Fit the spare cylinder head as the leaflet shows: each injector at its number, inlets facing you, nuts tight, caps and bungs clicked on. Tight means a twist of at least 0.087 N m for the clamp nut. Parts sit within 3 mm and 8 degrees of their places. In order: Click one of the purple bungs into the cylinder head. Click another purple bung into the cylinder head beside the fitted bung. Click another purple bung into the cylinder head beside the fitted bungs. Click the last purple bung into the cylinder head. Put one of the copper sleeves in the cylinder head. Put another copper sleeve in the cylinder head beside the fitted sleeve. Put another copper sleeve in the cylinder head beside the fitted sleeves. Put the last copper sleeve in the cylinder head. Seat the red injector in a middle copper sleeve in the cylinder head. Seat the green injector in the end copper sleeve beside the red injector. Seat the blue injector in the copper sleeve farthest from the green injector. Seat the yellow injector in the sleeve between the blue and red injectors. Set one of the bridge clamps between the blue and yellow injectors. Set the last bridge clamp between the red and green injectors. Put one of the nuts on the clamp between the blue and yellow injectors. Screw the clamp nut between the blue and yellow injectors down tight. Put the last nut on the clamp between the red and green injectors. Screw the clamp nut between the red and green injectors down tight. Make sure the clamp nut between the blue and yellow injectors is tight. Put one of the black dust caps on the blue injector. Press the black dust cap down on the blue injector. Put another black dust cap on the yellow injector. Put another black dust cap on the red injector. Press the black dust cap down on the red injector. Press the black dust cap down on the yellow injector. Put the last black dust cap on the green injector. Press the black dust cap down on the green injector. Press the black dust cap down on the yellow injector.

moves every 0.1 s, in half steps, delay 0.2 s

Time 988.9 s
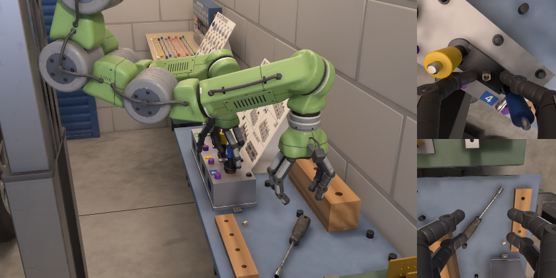C524 R546622453500600500402500482055t518464646i518535646m482536646r482464646e471571465 L508640537500600500572500430027t518522645i518479645m482426647r482574647e436583564

Lt500497500i500504502
Lt500506500i500504500
Lt500512498i500505498
L498502500500498500500i500505497
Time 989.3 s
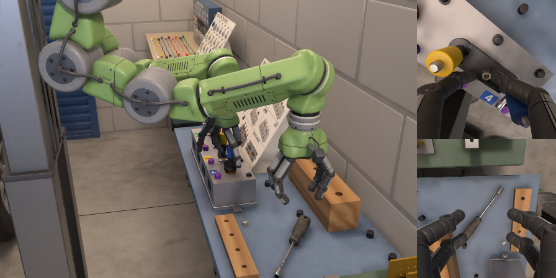C524 R546622453500600500402500482055t518464646i518535646m482536646r482464646e471571465 L508639537500600500572500430016t518512646i518480647m482426647r482574647e436582564

L502490500500482500500t500503500i500502497
L506478501498460500500t500498501i500499498
L510476498498428500500t500497502i500497501
L513482495500402500500i500496502
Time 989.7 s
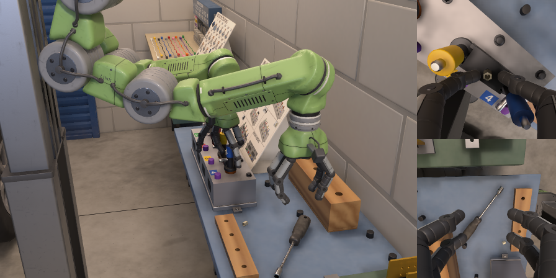C524 R546622453500600500402500482055t518464646i518535646m482536646r482464646e471571465 L508639537500600501575501434021t518522644i518485644m482426647r482574647e436583564

L516490497500390500500t500500501i500497503
L515496501500388500500
L513500505500388500500
L514500507502388500500
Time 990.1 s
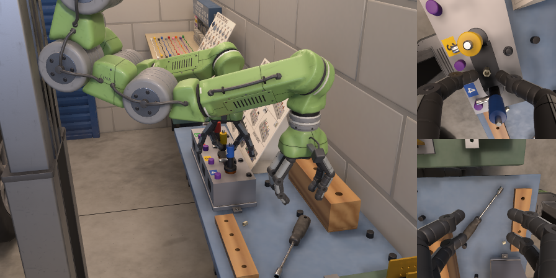C524 R546622453500600500402500482055t518464646i518535646m482536646r482464646e471571465 L512635537500600499600500504023t518519646i518481646m482426647r482574647e441585562

L512498510500388500500
L509498512500396500500
L504498507500434500500
L500500502
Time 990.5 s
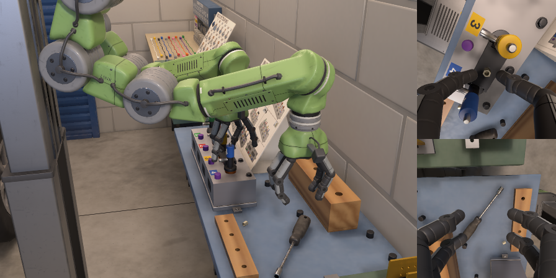C524 R546622453500600500402500482055t518464646i518535646m482536646r482464646e471571465 L515635538500600500572500569023t518519646i518480647m482426647r482574647e443587562

hold
hold
Lt500491500i500508500
Lt500490500i500509500
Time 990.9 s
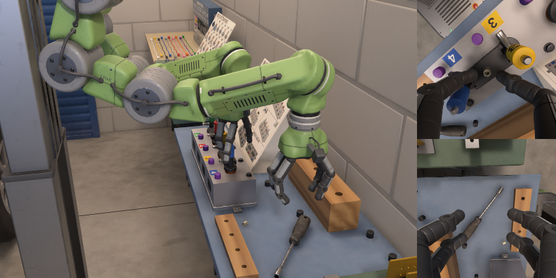C524 R546622453500600500402500482055t518464646i518535646m482536646r482464646e471571465 L516635539500600500550500587023t518519646i518480647m482426647r482574647e444588562

Lt500492500i500509500
hold
hold
hold
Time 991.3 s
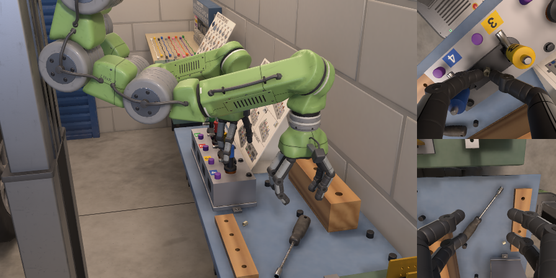C524 R546622453500600500402500482055t518464646i518535646m482536646r482464646e471571465 L516635539500600500550500587006t518510646i518489647m482426647r482574647e444588562

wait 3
L498514502500488500500
L499526504
L496520499500528498500
L490512492500576498500t500498500i500503499
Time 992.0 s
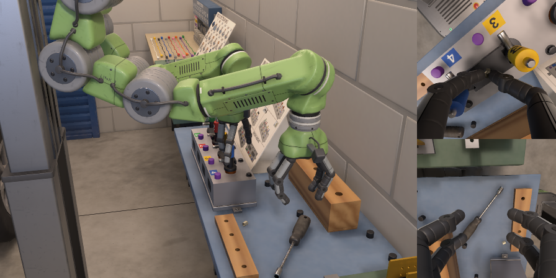C524 R546622453500600500402500482055t518464646i518535646m482536646r482464646e471571465 L516637539500600500545500589005t518510646i518489647m482426647r482574647e444588562

L488502490500600500500t500496500i500505498
L484500491500604500500t500494499i500508497
L484500493500604500500t500493498i500510496
L483500496500604500500t500492497i500512495
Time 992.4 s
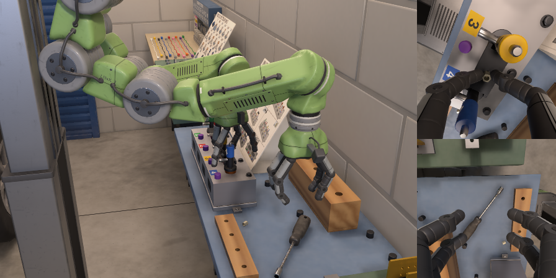C524 R546622453500600500402500482055t518464646i518535646m482536646r482464646e471571465 L514639537500600500590500544007t519511648i518488647m482426647r482574647e442588562

L482500500498604500500t500491496i500513494
L482500504498602500500
L483500506500602500500
L483498508500596500500t500499499i500503500
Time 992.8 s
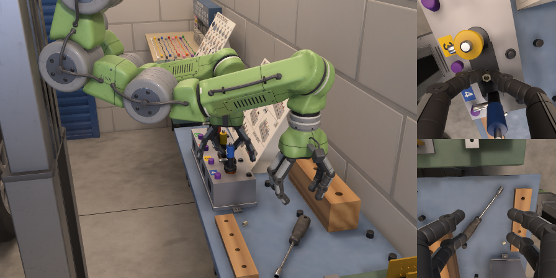C524 R546622453500600500402500482055t518464646i518535646m482536646r482464646e471571465 L511639537500600500595500469006t519510647i518489647m482426647r482574647e439585563

L489484507500558500500t500499498i500504499
L497472503500508500500i500506499
L505476497500448500500t499495497i500507498
L513490493500402500500t499495498i500507498
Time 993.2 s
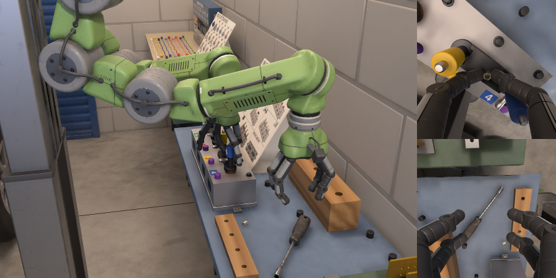C524 R546622453500600500402500482055t518464646i518535646m482536646r482464646e471571465 L509636538500600500574500433005t519511646i518490647m482426647r482574647e437583564

L517498494500382500500t500499501i500499500
L518498498500378500500t500501501i500497500
L517498502500378500500
Re500502500 L514500507500378500500t500501501i500498500e514504497
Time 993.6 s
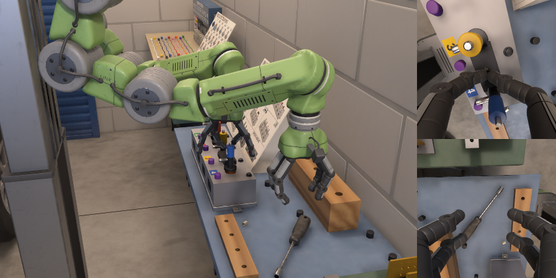C524 R546622453500600500402500482055t518464646i518535646m482536646r482464646e471571465 L512635537500600500600500495000t518508646i518493646m482426647r482574647e440585563

L512500510500380500500
L511500512500386500500
L507514511500418500500
L501526506500464500500
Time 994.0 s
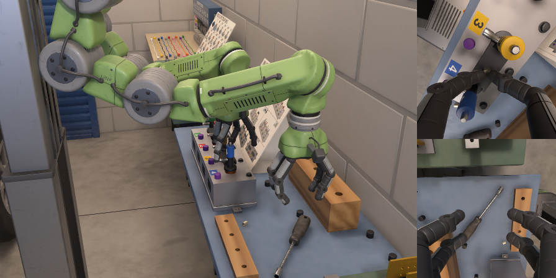C524 R546622453500600500402500482055t518464646i518535646m482536646r482464646e471571465 L515635538500600500567500574003t518509647i518491646m482426647r482574647e443587562

L495522497500526498500
L486516493500576500500t501499499i500501501
L484504491500600500500t501496498i500505500
L484500491500606500500t501495497i500508499
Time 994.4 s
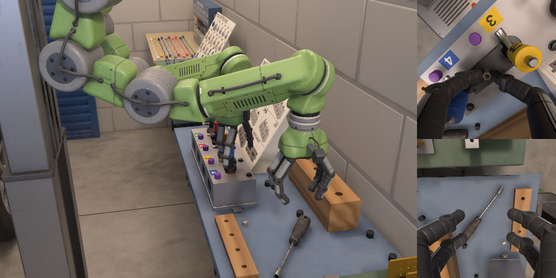C524 R546622453500600500402500482055t518464646i518535646m482536646r482464646e471571465 L516639538500600500559500581008t518512648i518488647m482426647r482574647e443589562

L482500494500606498500t500493497i500510498
L481500498500604498500t500492497i500510496
L482502502500604500500t499491497i500511495
L482502504500604500500t498490497i500509495
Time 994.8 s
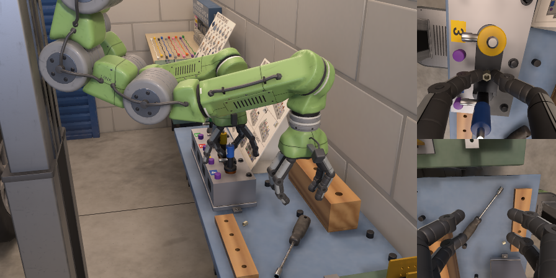C524 R546622453500600500402500482055t518464646i518535646m482536646r482464646e471571465 L513639537500600500599500517006t519511647i518489648m482426647r482574647e441587562

L483500508500604500500t497489496
L486498509500596500500i500509495
L489484507500558500500
L494472501500508500500
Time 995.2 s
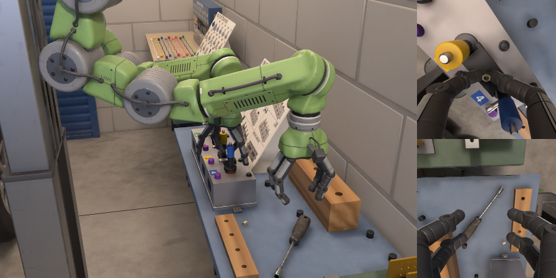C524 R546622453500600500402500482055t518464646i518535646m482536646r482464646e471571465 L509639538500600500578500438005t517510647i518488647m482426647r482574647e437584564

L503474497500448500500
L511488493500402500500t503501500i500501501
L515498495500382500500i500498502
L518500498500378500500
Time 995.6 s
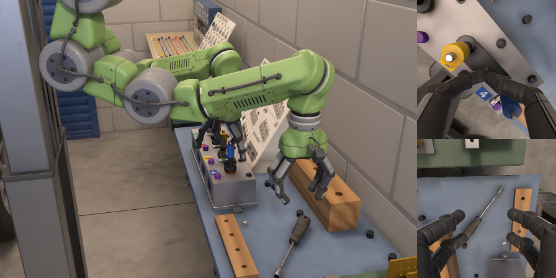C524 R546622453500600500402500482055t518464646i518535646m482536646r482464646e471571465 L510635537500600500593500462000t517505645i518492645m482426647r482574647e439584563

L517498502500378500500t500502501
L516498507500380500500
L513500511500380500500
L509502514500384500500
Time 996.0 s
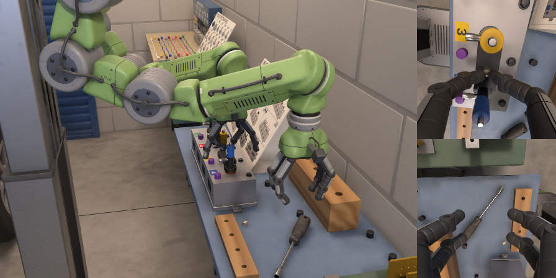C524 R546622453500600500402500482055t518464646i518535646m482536646r482464646e471571465 L514635537500600500587501548003t518510647i518491647m482426647r482574647e442587562

L505514511502418500500
L501526504500464500500
L495522497500526498500
L490514492500576500500t500498499i500502499
